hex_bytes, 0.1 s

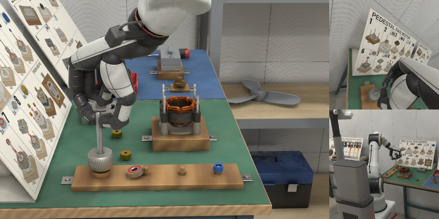R -111 341 735, -6 100 4, -79 -7 62, 0, tips 25 52 154, 26 78 156, 9 62 102, -14 57 91, -30 56 82. Camera 450, 0 39 92, 100 0 0

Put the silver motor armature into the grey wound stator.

80380B770800800800FFF7F780D7FB8037EF7F88017FE7E68017FF7DF8068047DF
